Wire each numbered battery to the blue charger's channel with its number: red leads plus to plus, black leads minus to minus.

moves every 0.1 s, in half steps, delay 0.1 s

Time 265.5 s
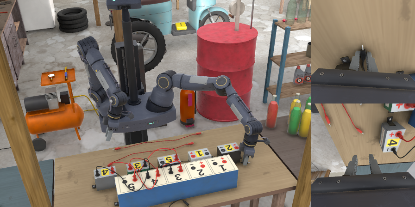C532 R425770614467594492523500403028e407664667 L603818611489599501488500401012e581736680

hold
hold
hold
L498476500
L498444500
R498498502 L498408500498498498500
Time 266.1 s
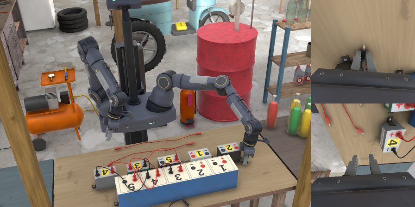C532 R425770614467594492523500403028e407664667 L603815611489599501488500401011e581735680

L496388501494498499500e501444522
L490384500488498500500
L483384495484498498500
L468388491482496499500
L453392487480496499500
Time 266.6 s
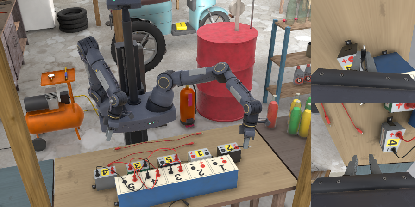C532 R425770614467594492523500403028e407664667 L601787609491599491490490401011e581719687

L443398485480496499500e488442538
L435400484480496499500e485446535
L432406482482496501500
L430402482480496501500
L432402482480498499500
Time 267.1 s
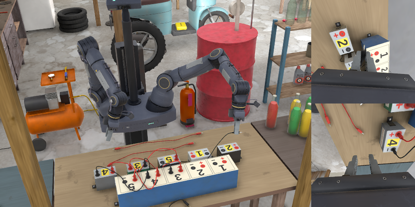C532 R425770614467594492523500403028e407664667 L585761605492596473494473404011e577703697

L432400482480498499500
L430400482482496499500
L432404482482496499500e472460514
L432404482480496499500e474464514
L435402484480496499500
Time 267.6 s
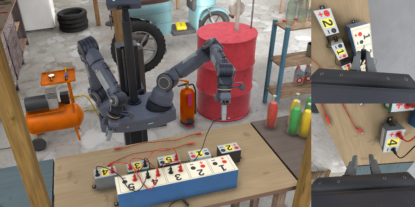C532 R425770614467594492523500403028e407664667 L569738600495591458496458409011e569689703

L441398485482496499500
L449392486480498499500
L466386489480498499500
L479382495480496499500
L491382497482496499500e482484501
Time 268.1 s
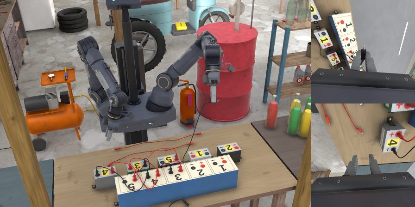C532 R425770614467594492523500403028e407664667 L556711596497582442498442418011e560680706

L495378497480496499500e485488494
L499384496480496499500e486492490
L498380498480496499500
L488386504482496499500
L473396508484498498500
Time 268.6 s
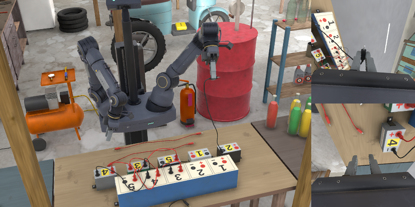C532 R425770614467594492523500403028e407664667 L555677595500569428501428431011e555677705

L440422519490510502500
L412450532499522506500
L395478539504530510500
L391494541505534509500e501500506
L391502541505534509500
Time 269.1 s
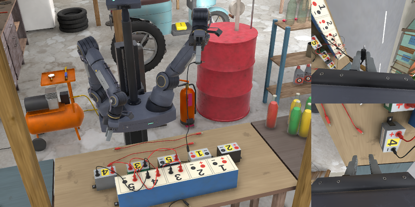C532 R425770614467594492523500403028e407664667 L538662600488566425495425434011e550673704

L387502544508534511500
L387500544508534511500
L389500543505534509500
L389502543505534509500
L389502543506534511500
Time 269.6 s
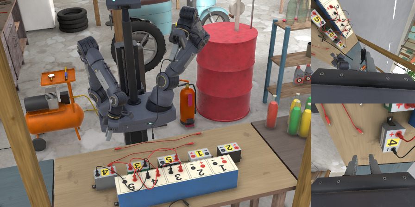C532 R425770614467594492523500403028e407664667 L510663611462567437481427434011e550673705

L393506543508532511500e506508471
L397516542507530509500
L416546535507520505500
L441576527508508501500
L470598517512496498500
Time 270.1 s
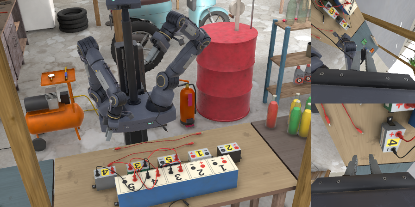C532 R425770614467594492523500403028e407664667 L482670621442567455469430435011e551674701

L491610507512490496500
L500614502512488496500
L505616503511490494500
L511614504511488494500
L522610509511488494500e516510514
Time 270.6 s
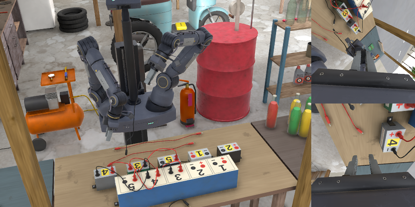C532 R425770614467594492523500403028e407664667 L480700623448574458473438426011e555675708

L547594517513488494500
L576576523513488494500
L597552527513488494500
L606534532511488494500
L608526532511488494500
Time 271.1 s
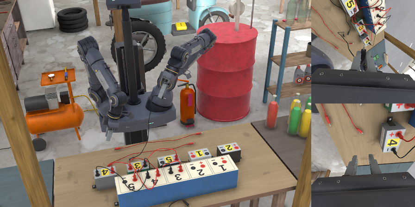C532 R425770614467594492523500403028e407664667 L497720627456581461479448417011e562680716

L610524533513488494500
L612524533513490494500
L612524531513488494500e519530542
L610524532513488494500e512522539
R500500502 L612524531513488494500e509520535
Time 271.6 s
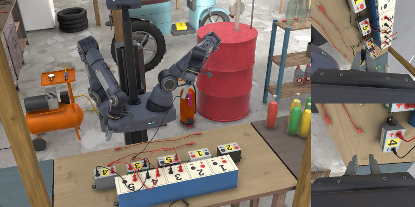C532 R425770614467594492523500403028e407664667 L524727635463586465485457411011e570690728

R519504507499500504500 L610526532513488494500
R545512513497500509500 L610530532513488494500
R568516518498500512500 L604540530513488494500
R584520521497500517500 L598556529511488494500
R592522522497500517500 L583574524511488494500
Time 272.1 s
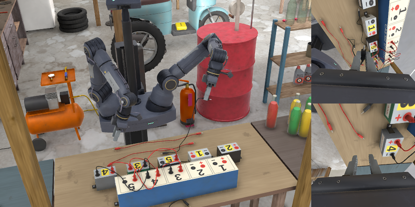C532 R435772617460591491523500403028e416665664 L555736643471592472495470405011e572695736

R595524524495500517500 L572588521513488492500
R590522522495500517500 L561594517513488492500
R591522524497500517500 L557596517511488494500
R593522524497500517500 L555600518511488494500
R593524524497500517500e601556511 L555598518511488494500
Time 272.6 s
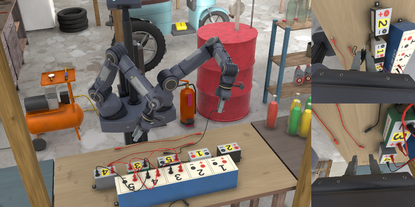C532 R461778623446583487523500403028e442674662 L574761648478596480504480402011e576701738

R592522522497500517500 L555598516511488494500
R593522524495500517500 L557598517511488494500e524542484
R591522524495500517500 L555596516513488492500e524546482
R584520521497500517500 L551590516511490492500
R553512514 L530556512507494495500
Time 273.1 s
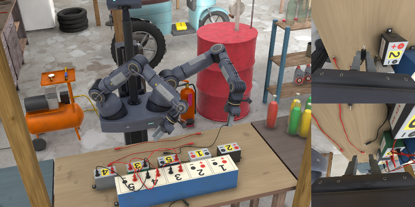C532 R486784629433572484523500403028e467692665 L589787652485598489514491401011e582712734

hold
hold
L496496503
R498500500
hold
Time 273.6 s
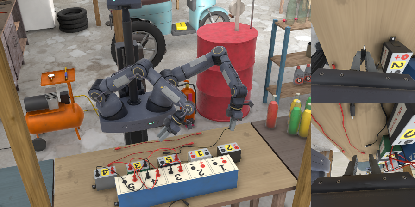C532 R490786630431571484523500403028e473698666 L592792653487599491515493401011e584715733

R498500500 L498498500
R498498498 L500498500
hold
L498498502
hold
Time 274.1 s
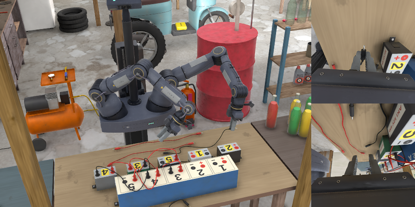C532 R490786630431571484523500403028e473698666 L592793653486599491515493401011e584715733

hold
R534510511497500509500 L519540507504494497500
R566520518496500513500 L538582512510490496500
R566528518498498512500 L542602512510490496500e523560476
R542524512499498508500 L528594510509492495500e519558479
R517516507 L511570506
